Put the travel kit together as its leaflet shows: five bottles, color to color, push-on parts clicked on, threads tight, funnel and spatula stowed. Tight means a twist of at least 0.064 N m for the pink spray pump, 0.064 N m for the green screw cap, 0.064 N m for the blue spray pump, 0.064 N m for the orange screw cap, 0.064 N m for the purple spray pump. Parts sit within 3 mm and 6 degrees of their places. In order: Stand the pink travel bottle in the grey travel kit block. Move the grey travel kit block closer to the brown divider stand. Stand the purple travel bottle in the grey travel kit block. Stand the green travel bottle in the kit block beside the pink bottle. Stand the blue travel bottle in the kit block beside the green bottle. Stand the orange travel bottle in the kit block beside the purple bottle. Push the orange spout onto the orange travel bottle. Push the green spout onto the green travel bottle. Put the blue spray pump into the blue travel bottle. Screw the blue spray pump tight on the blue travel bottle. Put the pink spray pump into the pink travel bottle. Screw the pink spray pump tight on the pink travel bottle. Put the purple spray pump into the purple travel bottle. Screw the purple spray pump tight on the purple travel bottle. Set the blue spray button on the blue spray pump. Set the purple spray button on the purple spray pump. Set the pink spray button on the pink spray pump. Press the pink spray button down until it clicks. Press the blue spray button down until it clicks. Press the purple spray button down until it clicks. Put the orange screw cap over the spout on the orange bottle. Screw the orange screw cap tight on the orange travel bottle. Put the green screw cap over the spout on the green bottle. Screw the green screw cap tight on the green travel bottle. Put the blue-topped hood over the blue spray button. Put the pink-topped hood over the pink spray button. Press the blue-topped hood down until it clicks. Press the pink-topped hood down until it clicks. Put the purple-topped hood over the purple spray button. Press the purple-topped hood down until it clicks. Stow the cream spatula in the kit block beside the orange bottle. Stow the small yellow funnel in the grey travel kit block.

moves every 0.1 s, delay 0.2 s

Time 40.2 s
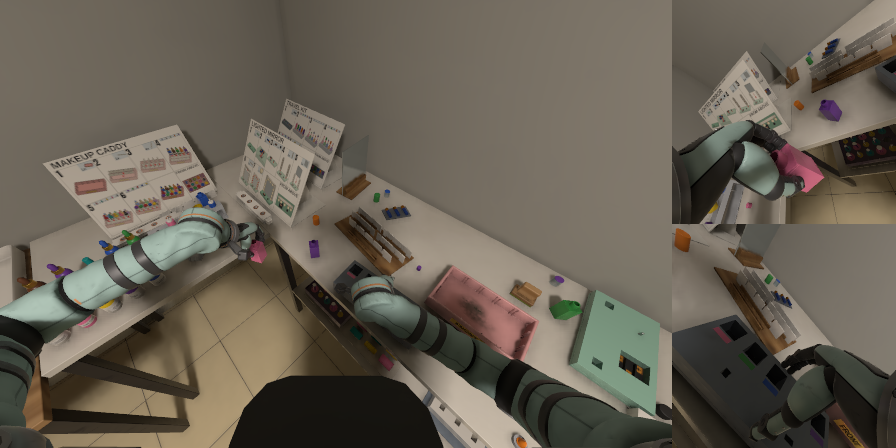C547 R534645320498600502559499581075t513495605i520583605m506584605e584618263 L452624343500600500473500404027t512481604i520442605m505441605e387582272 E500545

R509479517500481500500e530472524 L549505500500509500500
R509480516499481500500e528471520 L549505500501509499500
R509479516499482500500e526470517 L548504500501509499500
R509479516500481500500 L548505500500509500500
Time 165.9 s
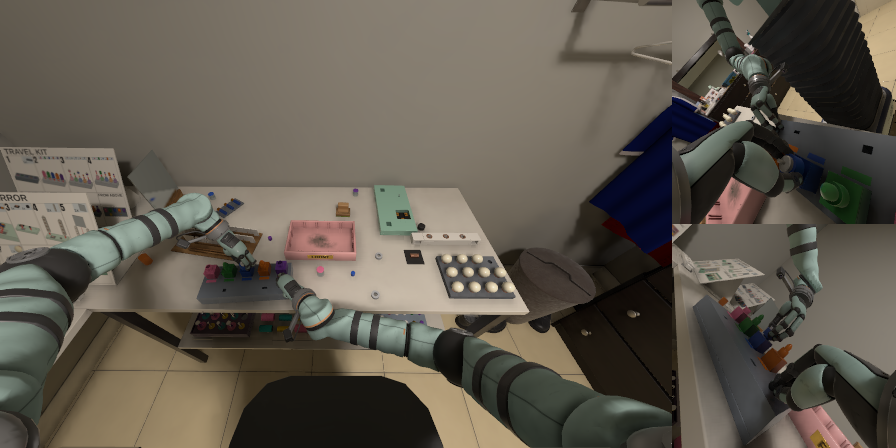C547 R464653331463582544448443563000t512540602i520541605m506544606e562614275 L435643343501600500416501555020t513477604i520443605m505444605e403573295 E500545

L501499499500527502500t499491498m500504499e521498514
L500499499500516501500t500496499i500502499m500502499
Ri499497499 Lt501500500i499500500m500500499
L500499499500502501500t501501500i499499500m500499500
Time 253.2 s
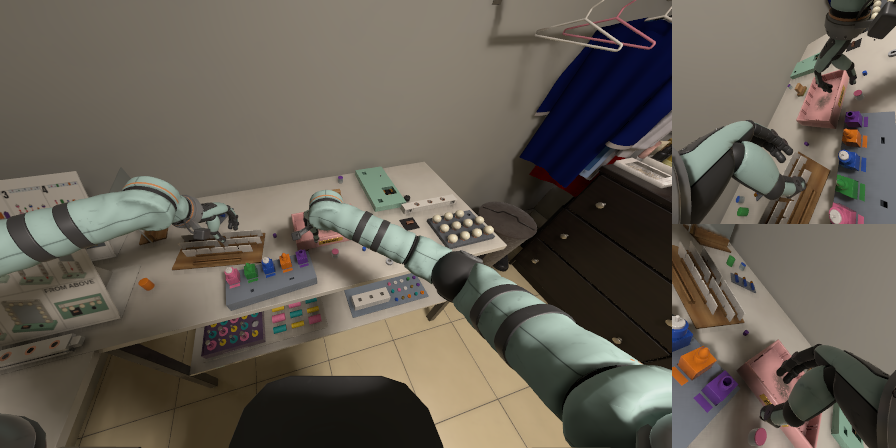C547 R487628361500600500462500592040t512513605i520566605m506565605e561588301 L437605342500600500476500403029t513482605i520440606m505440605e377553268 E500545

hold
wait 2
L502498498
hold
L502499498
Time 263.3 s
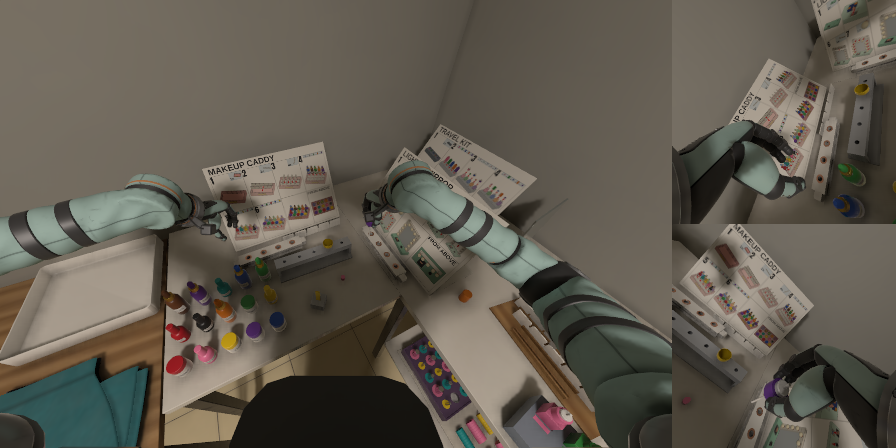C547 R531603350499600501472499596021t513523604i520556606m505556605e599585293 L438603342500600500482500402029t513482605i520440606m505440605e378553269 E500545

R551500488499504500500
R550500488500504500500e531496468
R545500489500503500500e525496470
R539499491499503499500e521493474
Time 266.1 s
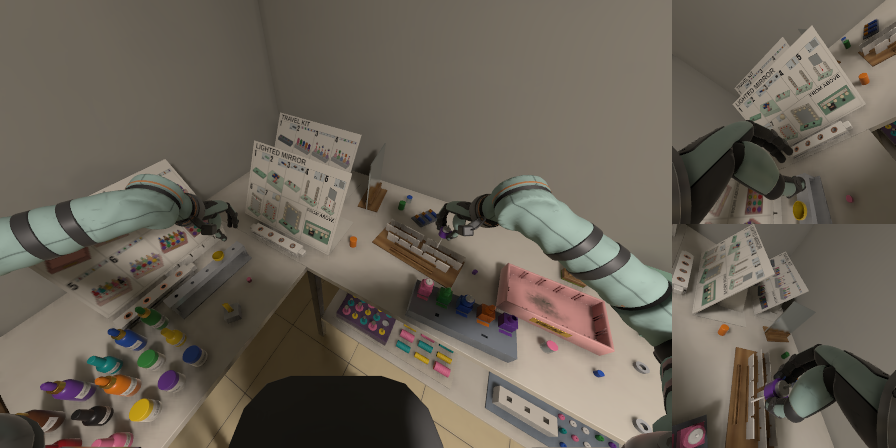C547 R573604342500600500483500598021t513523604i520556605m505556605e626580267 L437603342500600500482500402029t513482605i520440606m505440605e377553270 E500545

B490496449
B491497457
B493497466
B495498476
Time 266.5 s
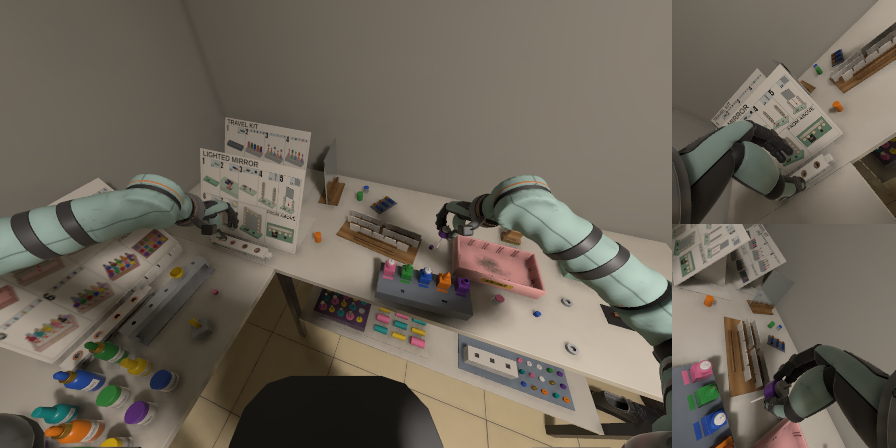C547 R573604342500600500483500598021t513523604i520555605m505556605e626580267 L437603342500600500482500402029t513482605i520440606m505440605e377553270 E500545

B497499487
hold
hold
R501500500500493500500 L508503499501500500500t500497500i500503500m501501501 B500500500
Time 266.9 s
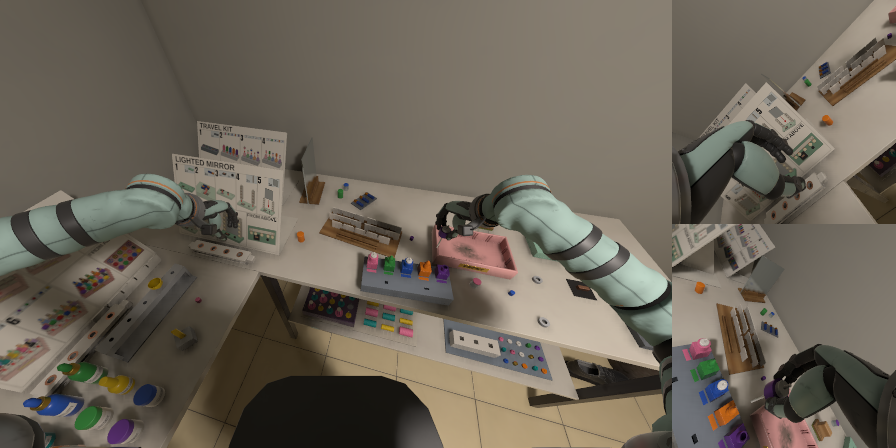C547 R573604342500600500483500598021t513523604i520555605m505556605e626580267 L437603342500600500482500402029t513482605i520440606m505440605e377553270 E500545

R503502499500486500500 L520507498502500499500t500493500i500506500m501504501
R505503498500483500500 L531512497504501499500i500506499
R506503498500482500500 L540516496505501500500t500494500i500506500m500506500
R505503499500481500500 L545518496506501499500t500494500i500506500m500506500
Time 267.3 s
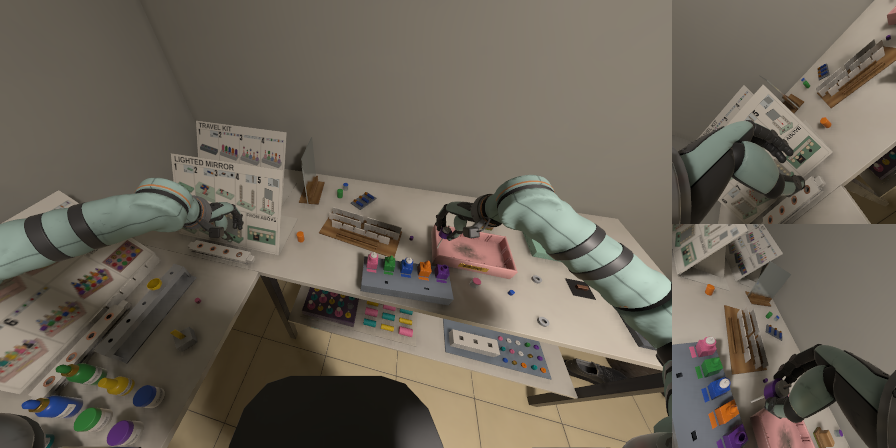C547 R574605342500600500469500595021t513523604i520556605m505556605e627580265 L444606342501600502482502402023t513478605i520443606m506442606e380558274 E500545

R504503500500481501500 L548520496506501499500t500494499m500506499
R504503499500481500500 L548521496506501499500t500494500i500506500m500506500
R504503499501482500500e497505501 L548521496506502498500t500495500i500506500m500506500
R504503499501482500500e496506503 L548520496506502498500t500496500i500506500m500505500
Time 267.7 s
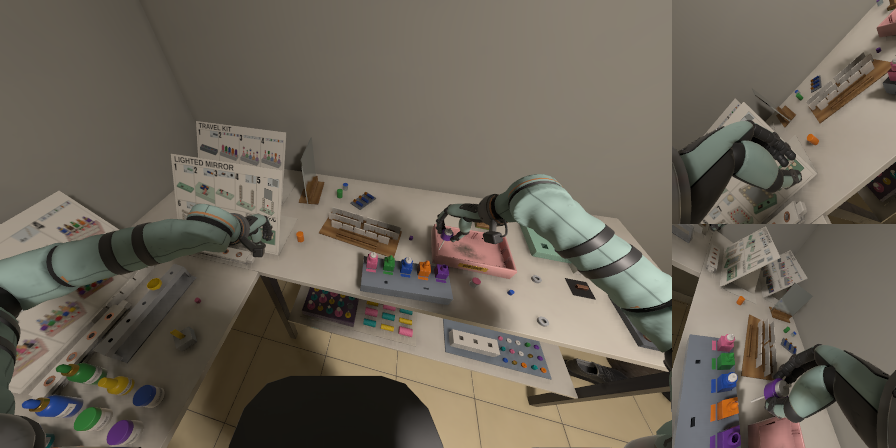C547 R575606342500600500446500584021t513523604i520556605m505556605e627581264 L461614341501600509481509402011t513472605i520449606m506448606e388570282 E500545

R504504498500481500500e496504505 L548520496506501499500t500494500i500506500m500506500
R504503499500481500500 L547520496506501498500t500497499i500503499m500502499
R504502499500481500500 L547520496506501498500t500492497i499505498m499504498e540526506
R504503499500481500500 L547521496506501499500t501487495i498507497m499506497e542523505
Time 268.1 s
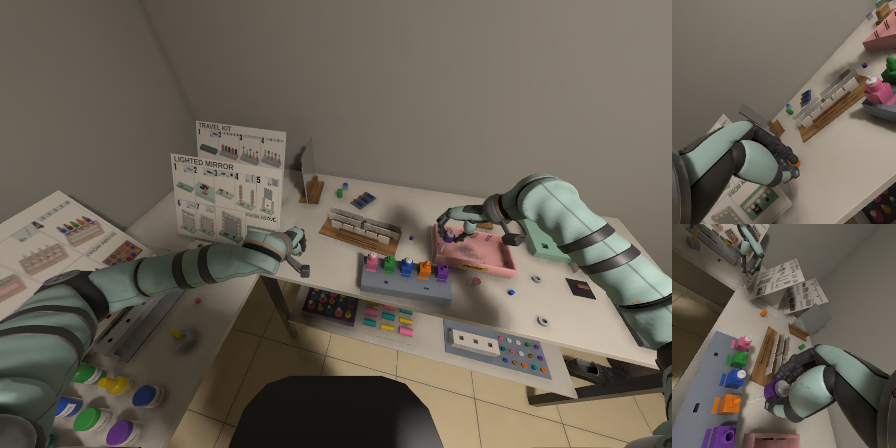C547 R578609342499600500422500562021t513523604i520556605m505556605e626582265 L486625340504598519479519404000t513466605i520456606m506455606e408589289 E500545

R503503499500482499500 L547521496506502498500t501489496i498506498e542521503
R503503499500482499500 L547521496506502498500t500497500i499503500m500502500e542518502
R503503499500481500500 L546520497506501498500e543514500
R503503499500481500500 L545520497506501498500e544511499
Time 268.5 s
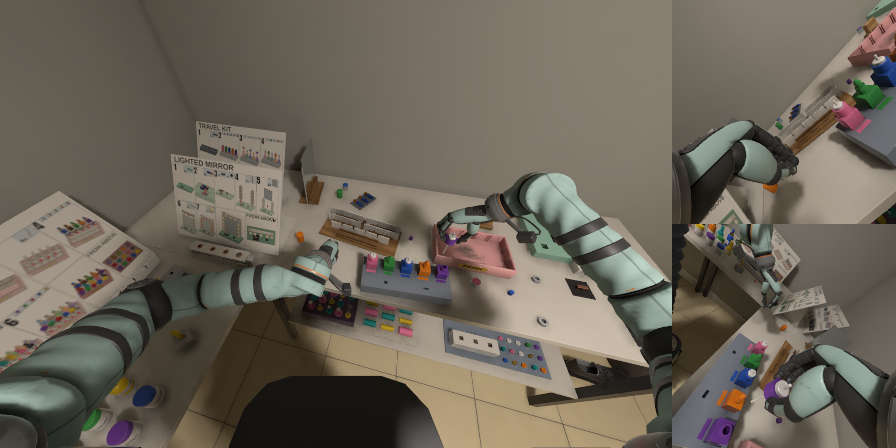C547 R579611342500600500409500541021t513523604i520555605m505556605e624582268 L504634339506596526478527406000t513463604i520458605m505458605e423597291 E500545

R503503499500482500500 L542520497506501498500e541508498
R503503499500482499500 L528521497504501499500i500502499
R503502499500481499500 L513521498
R502502499500481500500 L503517499
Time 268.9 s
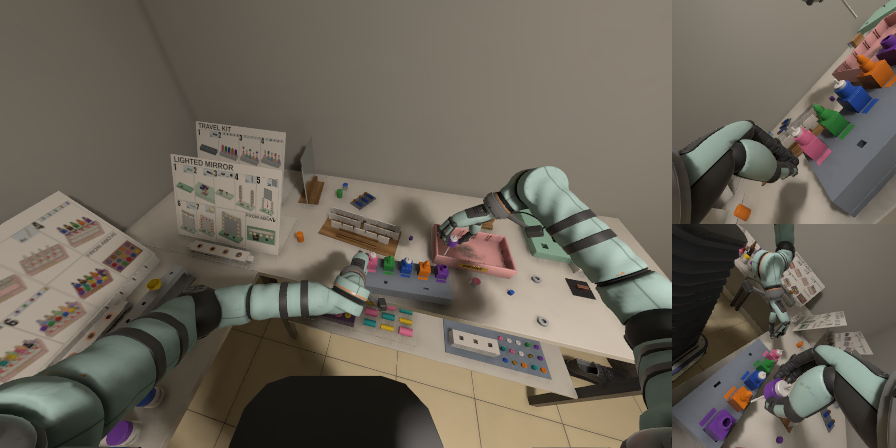C547 R581613342499600500401499513021t513523604i520555605m505556605e621582272 L525643338509593535478536409000t512464605i520458606m505457605e442602290 E500545

R502503499500482500500 L499512500
R503503499500482499500 L499510500
R504502499500482499500 L499509499
R504503499500481500500
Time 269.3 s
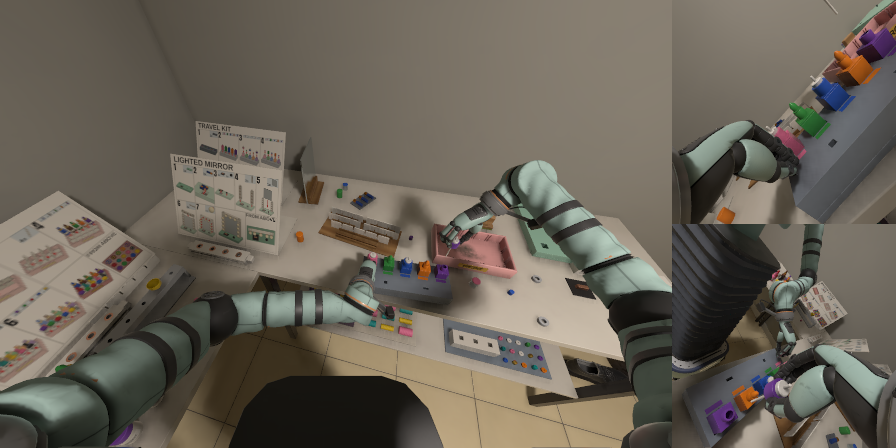C547 R583615342499600500401499484021t513523604i520555605m505556605e618580278 L529651338509593536477537410000t513464605i520458605m505457605e447604288 E500545

R503504499500481500500 L498505500500500500500t501495498i498504499m500505498
R503503500500482499500 Lt502492497i498507498m499507497
R504504501500482499500 Lt502493497
R503508500500483500500 Lt501496498i498506498m499505498
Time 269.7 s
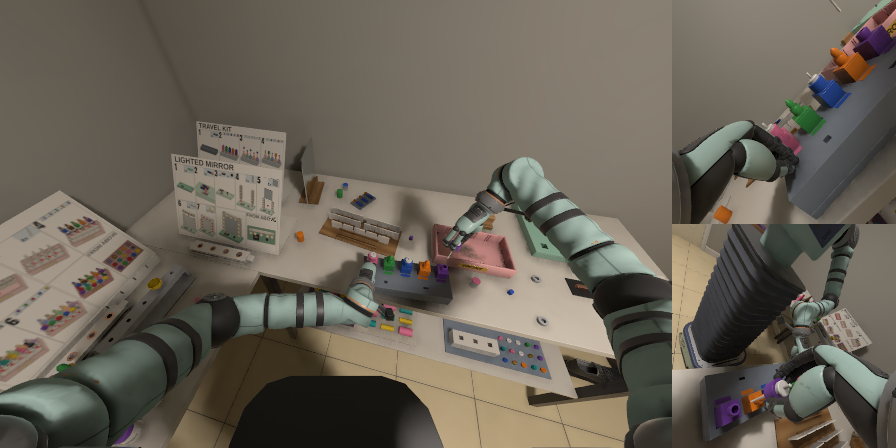C547 R585617342499600500410499456021t513523604i520555605m505556605e615578285 L530653338509593537477538410000t512460604i521457606m505456606e448605288 E500545

R502511500500485500500 Lt501497498i498504498
R501513500500490499500 L498503501t502495498i498505498m500505497
R500514499 Lt502492497m500507496
R499508499 Lt502490496i498506497m500508496
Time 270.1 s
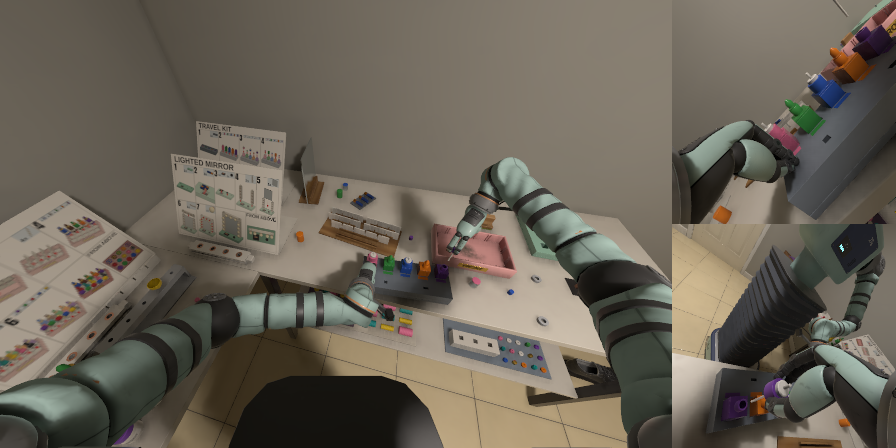C547 R587621342499600500425499434021t513523604i520555605m505556605e611577289 L530653338509593537477538410000t512460603i520458605m505457606e448605288 E500545

R499502499500500500500 Li498505498m500507497
Lt502492497
hold
R499498500 Lt502493497i499504498m499506497
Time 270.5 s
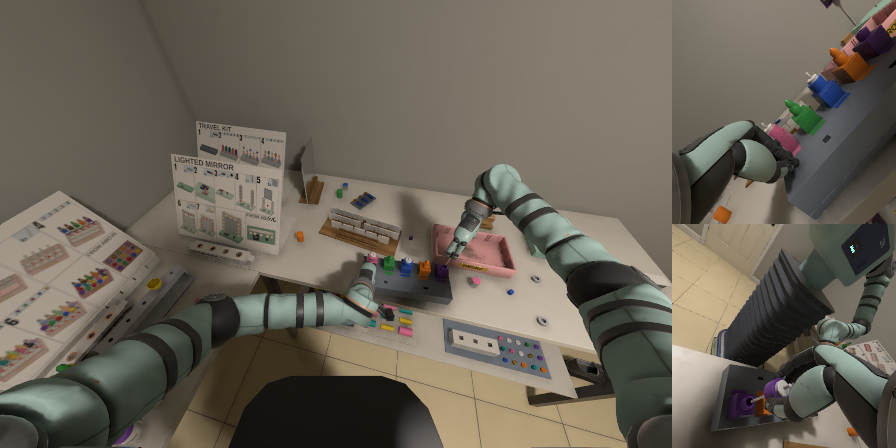C547 R587625342500600499427500431021t513523604i520555605m505556605e609579289 L530653338510593537477538410000t512460603i520460605m505457605e448605288 E500545

hold
hold
Lt502492497
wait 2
R498498500
hold
Lt502493498
R499499500 Li498503499
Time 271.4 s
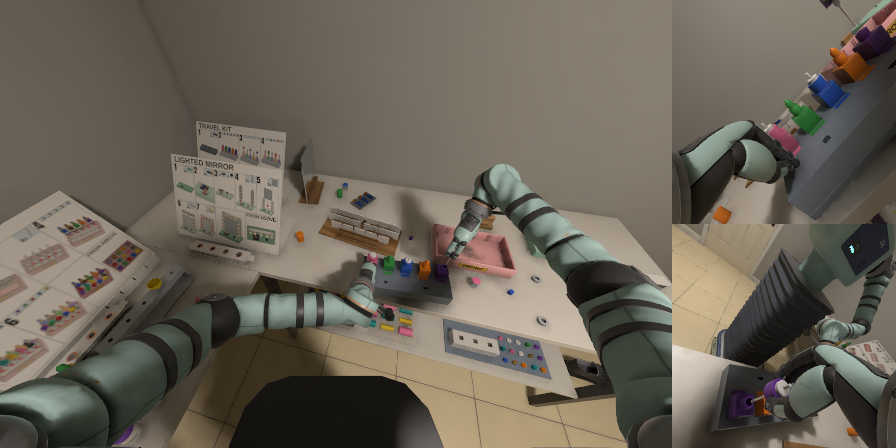C547 R587625342500600499427500432021t513523604i520555605m505556605e609579290 L530653338510593537477538410000t512460603i520461605m504457605e448605288 E500545

Lt502494498
Lt502495498i499502499m500505498
hold
hold
Li499503499
Lt502494498
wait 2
R500503499500500502500 Lt502495499
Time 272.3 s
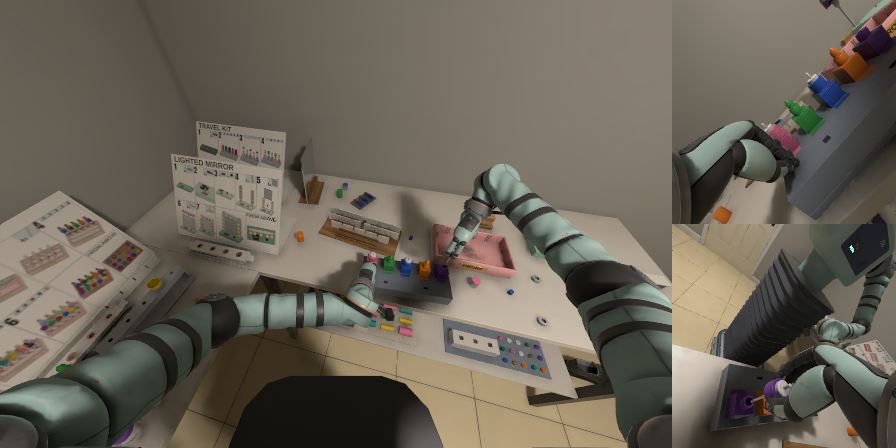C547 R587625342500600499427500432021t513523604i520555605m505556605e609579290 L530653338509593537477538410000t512459603i520460605m505457605e448605288 E500545

R501507498500500504500 Lt501496499
R500508498t500510498 Lt501497499i499502499m500504498
R499509499 Lt501499499
R499513500 Li499502499
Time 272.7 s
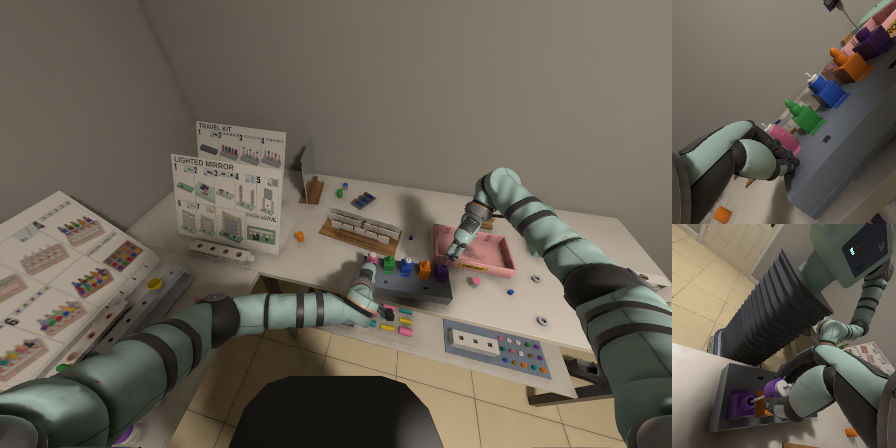C547 R587628342496600499427497432021t513523604i520555605m505556605e609580289 L530653338509593537477538410000t512459603i520459605m505457606e448605288 E500545

R499517500 Lt501497499i499502499
R499519499e489513500 Lt502493497i499504498m500506497
R499518499
R499513500 Lt502494498i499503499
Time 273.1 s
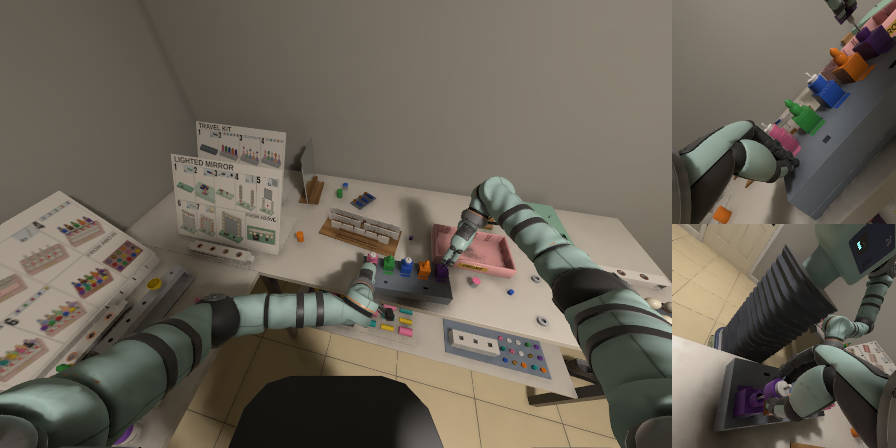C547 R587635342496600499427497432021t512522604i520555605m505556605e606583289 L530653338510593537477538410000t512459603i520460605m505457605e448605288 E500545

R499507500
R499504499
R499504499 Lt501495499m500505498
R499504500 Lt501496499i499502499
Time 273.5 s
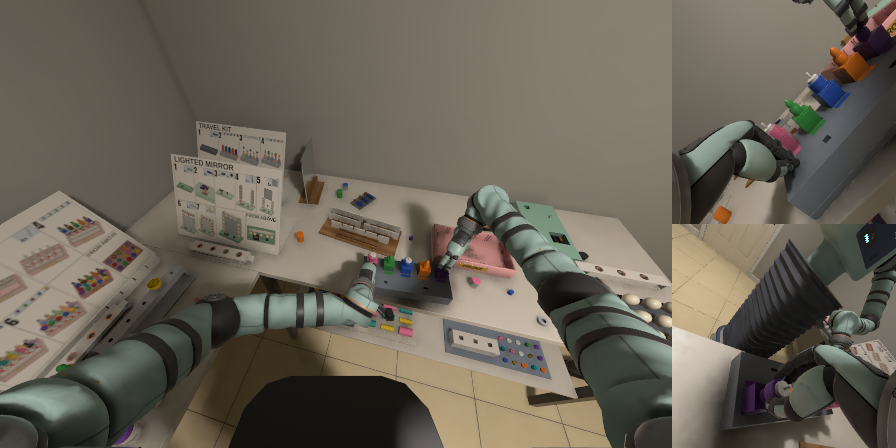C547 R587640342496600499427497432021t512522604i520555605m505556605e603587290 L530653338509593537477538410000t512459603i520460605m505457605e448605288 E500545

R499504500 Lt501497499m500504498
Lt501499499i499501499
Rt502510498
Lt501497499i499502499
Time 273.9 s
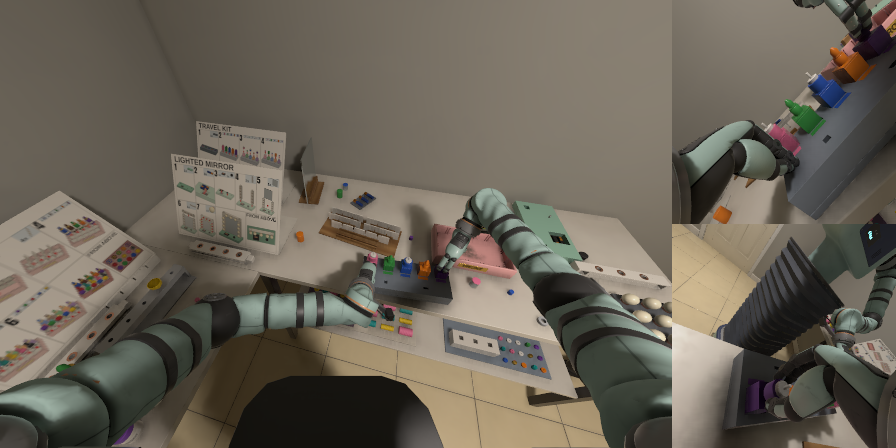C547 R587643342496600499427497432021t512522604i520555605m505556605e601588290 L530653338509593537477538410000t512459603i520460605m505457606e448605288 E500545

Lt501494498i499504499m500506498
Lm500506497
R499500499501500498500t501509498i499496499 Lt501495499i499502499m500506498
R499500499501501496500t501507498m500496499 Lt501498499i499501499m500504498
R499499500500508497500
R499499500499517499500t501509498 Lt501496499i498503499m499505498
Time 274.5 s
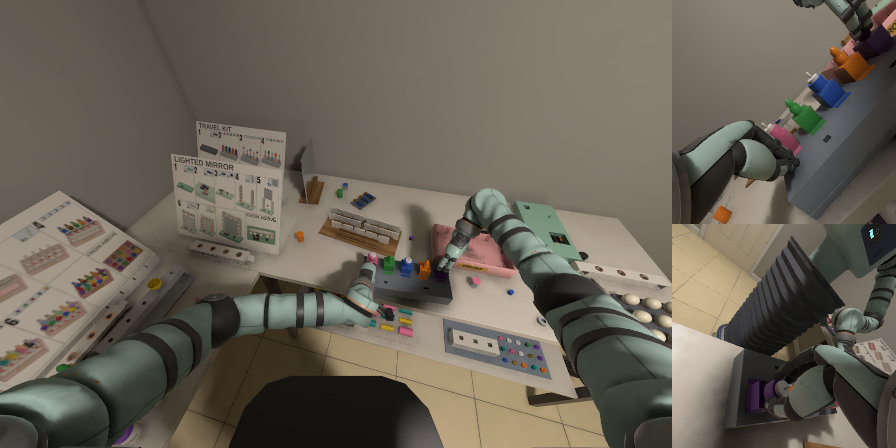C547 R587643342498600500427498431021t513522605i520555605m505556605e602588289 L530653338509593537477538410000t513459603i521460605m506457605e448605288 E500545

R499500499500528500500t501510498i499495499 Lt501492497i498505498m499507497
R499500499500536501500t501511498m500495499 Li498506498
R499499499500539501500 Lt501496498i499504498m500506497
R499499499500540500500m500495498
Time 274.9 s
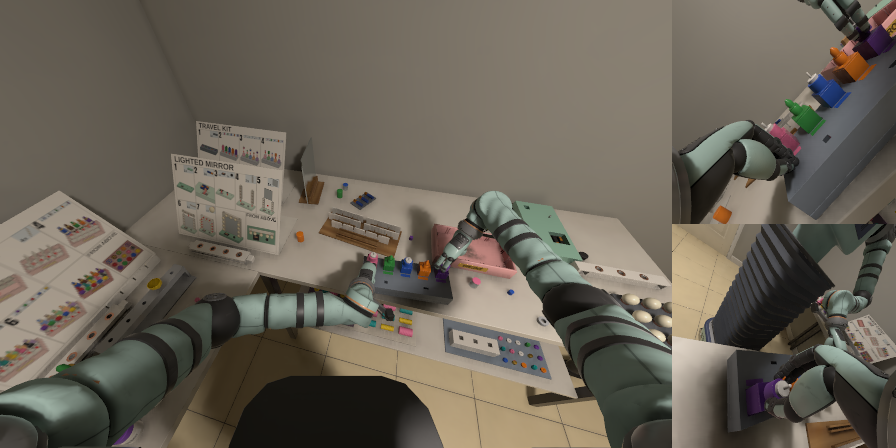C547 R587643342500600500409500459021t512522604i520555605m505556605e608592281 L530653338509593537477538410000t512458603i520459605m505457605e448605288 E500545

R498500499500540500500t502511497e512517465
R498500500501540500500 Lt501493497i498504498m499507497
R498500500501540500500 Lt501492497i498505499
R499499499500540501500
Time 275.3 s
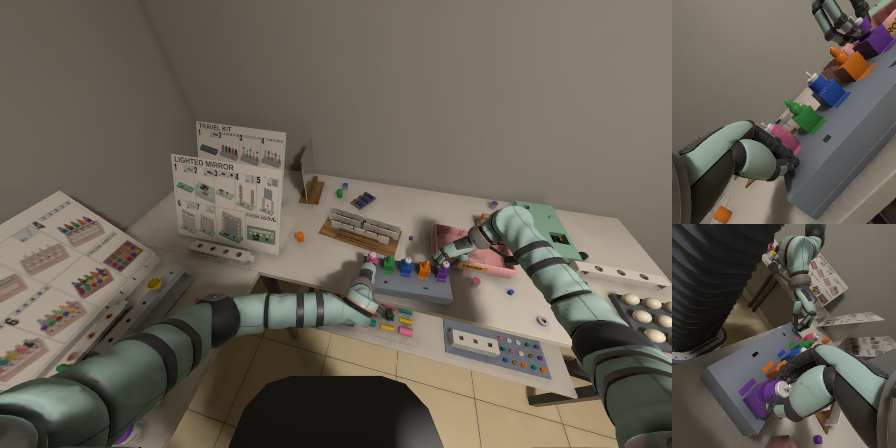C547 R586643342500600499401500511020t512522605i520555605m505555605e613596270 L529653338509593537477538410000t513458603i520459605m506457605e448605288 E500545

R498500499500540501500e501513472
R498500500501540500500 Lt501496499i499503499m500506498
R498499500501539500500e493514479 Lt501497499m500505498
R498499500500539500500 Lt501498499i499503499
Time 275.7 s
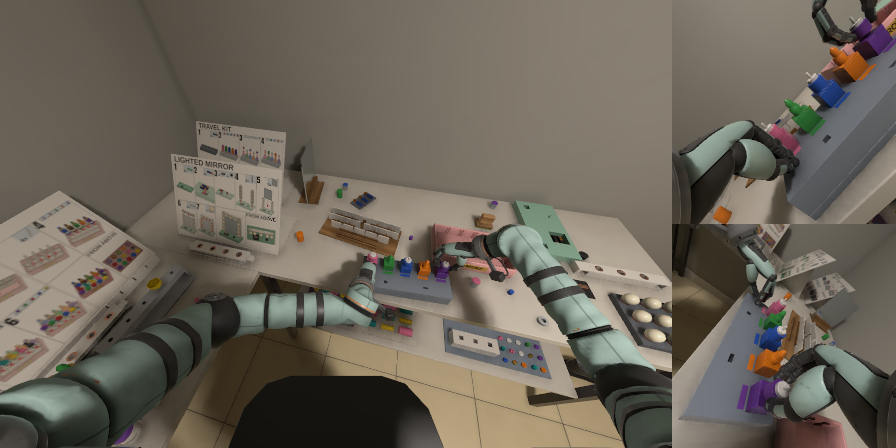C547 R586643342500600499425500566020t512522604i520555605m505555604e615602257 L529653338509593537477538410000t512458603i520459605m505457605e448605288 E500545

R498500500500540500500e481519489 Lt500500499i499502499m499504499
R498500500500540500500
R499499500500540500500 Lt501498499i498503499m499505498
R499499501500540499500 Lt501493498i498504498m500506497
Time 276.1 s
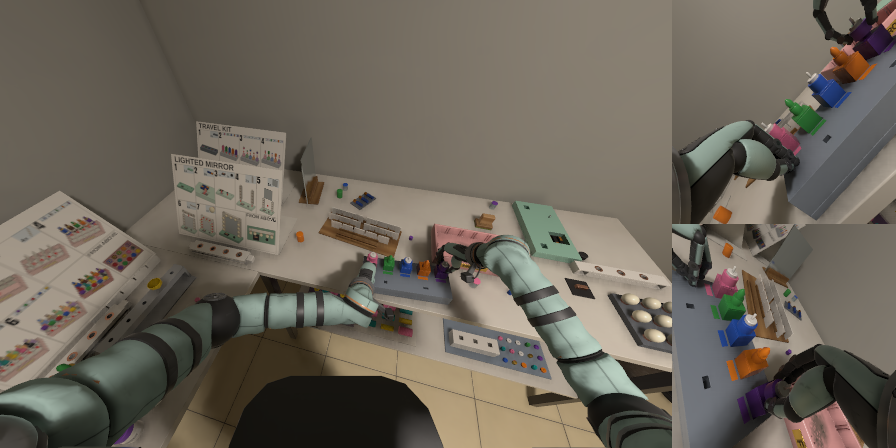C547 R586643342500600500476500597020t512522604i520555605m505555604e610609250 L529653338509593537477538410000t513459603i521459605m506457605e448605288 E500545

R498499501500540499500 Lt502492497m500507497
R498499500500540499500 Lm500506497
R499499500500540499500 Lt501494497
R499500500500541499500e453508519 Lt501493497m499507497
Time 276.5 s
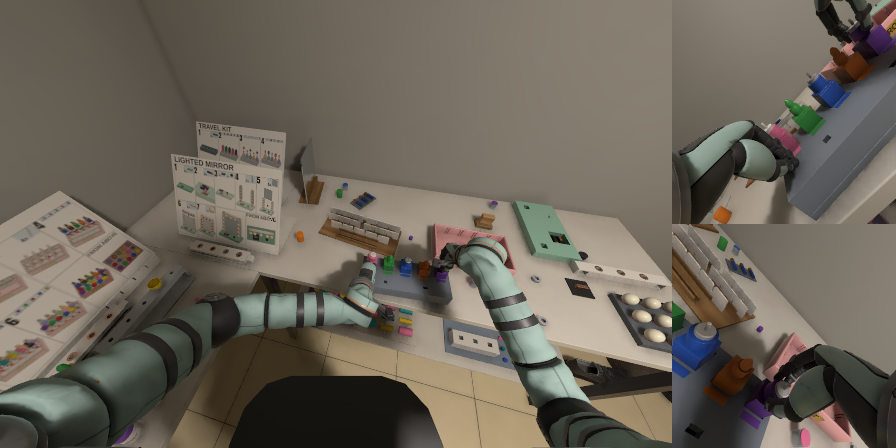C547 R586643342499600500536501593020t512522604i520555605m505556604e595618251 L529653339509593537477538410000t512458603i520460605m506457605e448605288 E500545

R498500500499540499500e467500523 Lt501491497i498505498
R498499500499538499500e478495525 Lm499508497
R499499500500532499500 Lt501492497m499507497
R499499500500523499500t501508498i500497499m500497499e478497516 Lt501496498i499504499m499506498
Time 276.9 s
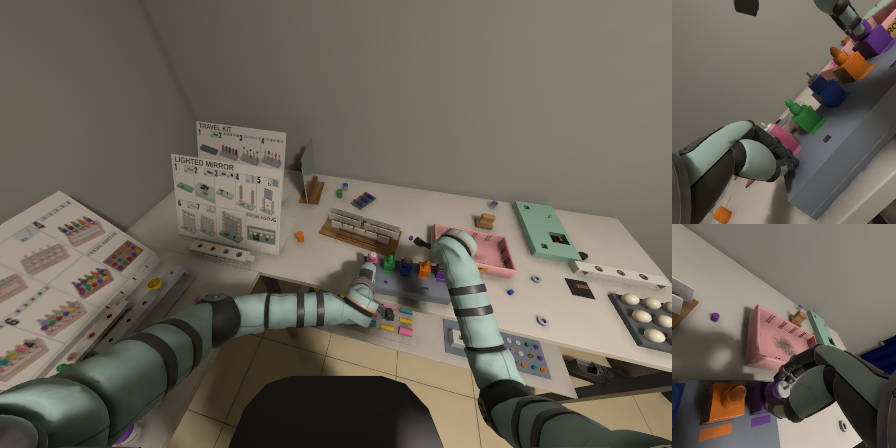C547 R586643343499600500583501556020t512522604i520555605m505556604e578621259 L530653339509593537477538410000t512458603i520460605m506457605e448605288 E500545

R499499500499512499500t500503500i500499500m500499500
Rt500499500i500501500m500501500
Rt500499500i500501500m500501500 Lt501498499i499503499m500505498
Rt500498500i500502500m500502500 Lt501497499
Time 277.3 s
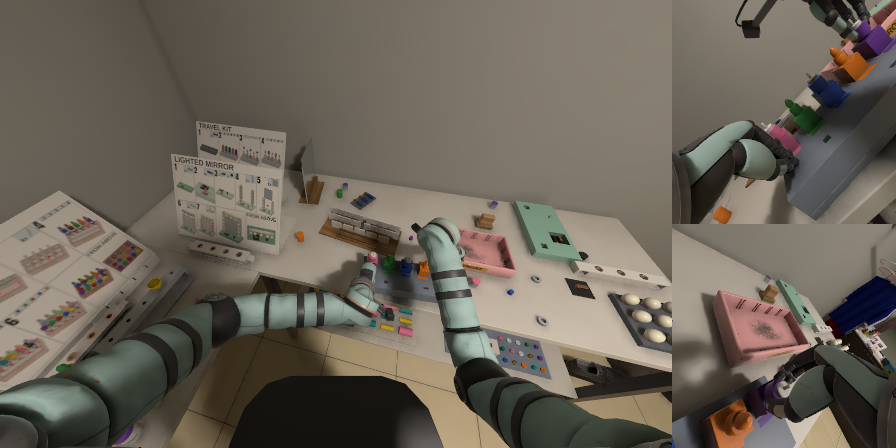C547 R587643343500600500597500523021t512522604i520555605m505556605e570620265 L530653338509593537477538410000t512458603i520459605m505457605e448605288 E500545

Rt501498500i500503500m500502500
Rt501497500m500502500 Lt501496499
Ri500502500 Lt501497499
R499498499t500499500i500502500 Lt501498499
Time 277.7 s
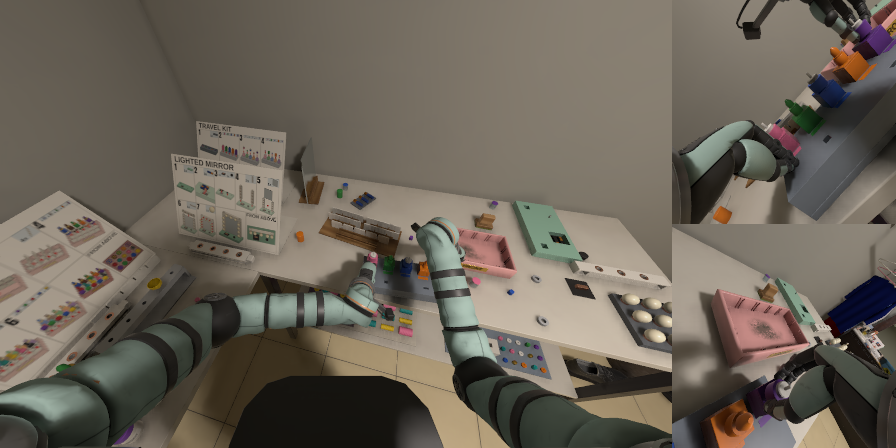C547 R586643343500600500597500523025t512520605i520557605m505558605e570619265 L530653338509593537477538410000t513459603i520459605m506457605e448604288 E500545

Lt501499499i499502499m499504498
Lt501498499
Lt501495499i499504499m499505498
Lt502492497i499504498m500507497
Lt502494498m500506498
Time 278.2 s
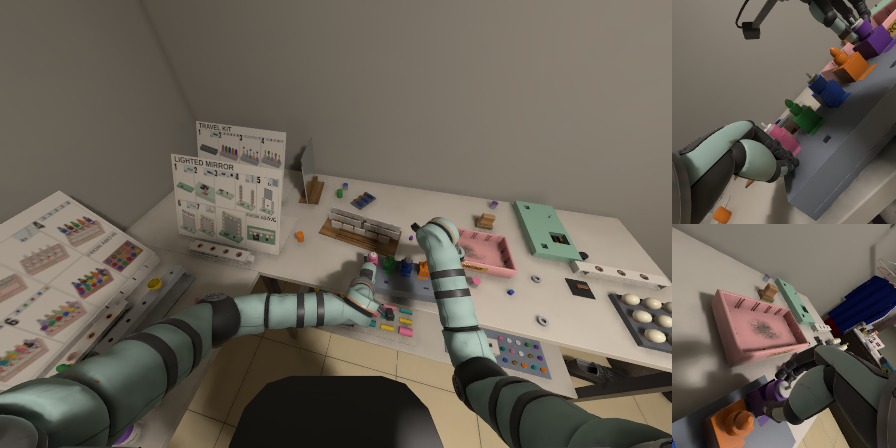C547 R586643342500600500597500523029t513518605i520560605m505560605e569620265 L530653338509593537477538410000t512459603i520460605m505457605e448605288 E500545

Lt501497499i499502499m500505498
R499499500500499500500 Lt501495498i498503499m499506498
R500499500500490500500
R500499499501480500500e530501487
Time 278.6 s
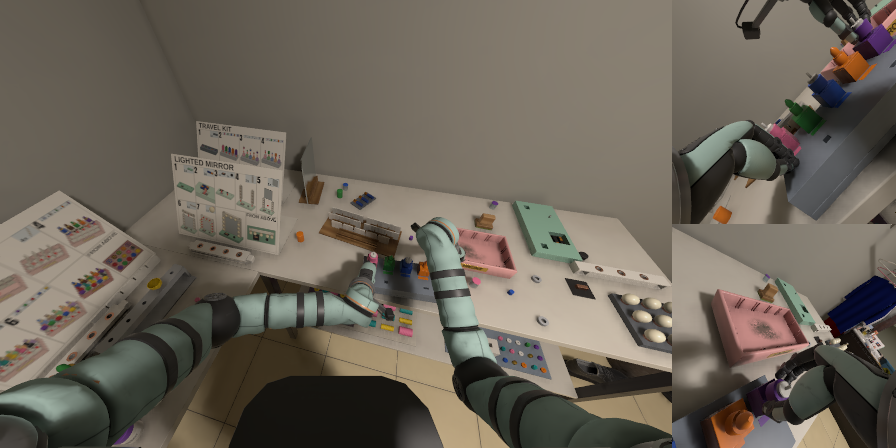C547 R586643342500600500597500523030t513518605i520560605m505560605e569620265 L530653338509593537477538410000t513458603i520460605m505457605e448605288 E500545

R499498499501468500500m500501500 Lt501496499
R499498499500457501500e560491479 Lm500505498
R499499498499453501500
R499499498500452501500 Lt501497499i499503499
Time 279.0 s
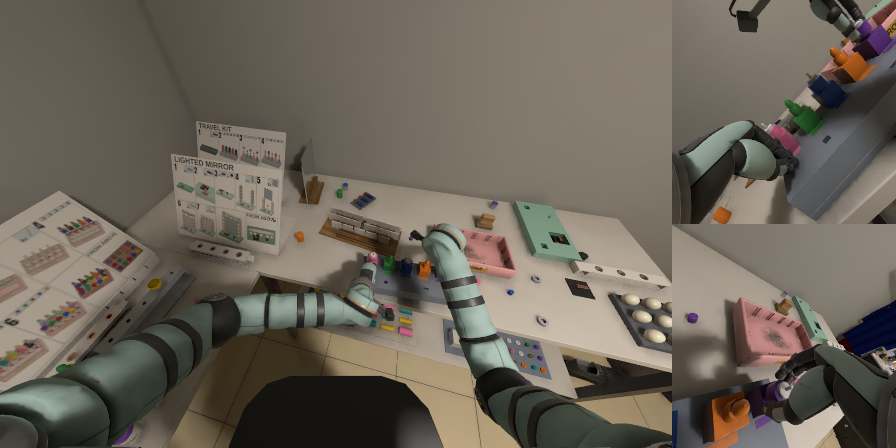C547 R586643343500600501581499558030t513518605i520560605m505560605e588618257 L530653338509593537477538410000t512458603i519459605m504457605e448605288 E500545

R499498499500452501500
R499498499500452501500 Lt501498499
R499498499500452501500 Lt501499499i500503499m500504498
R500498499500452501500
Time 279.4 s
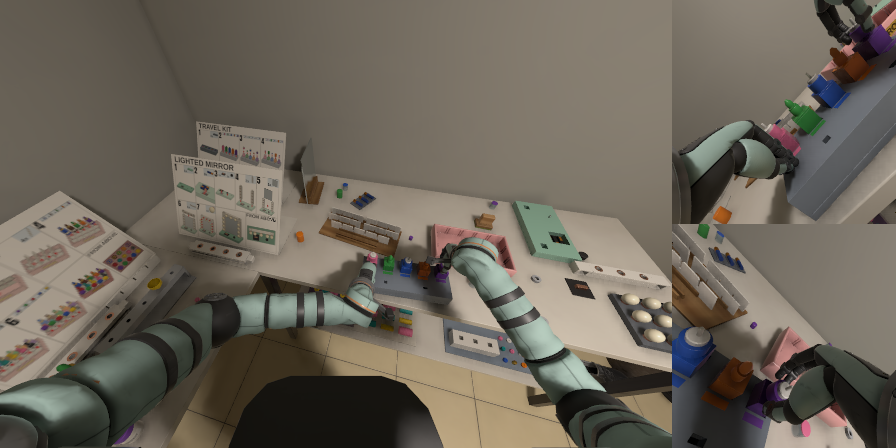C547 R586643342500600500531500595030t513518605i520560605m505560605e607611252 L530653338509593537477538410000t512458603i520458605m505457605e448605288 E500545

R501498499500452501500 Lt501498499i499503499
R501497500500453501500e514476515 Lt501496499m500505498
R500497500500453501500 Lt501495498i498504498m500506498
R499498500500453501500 Lt501496498m500505498
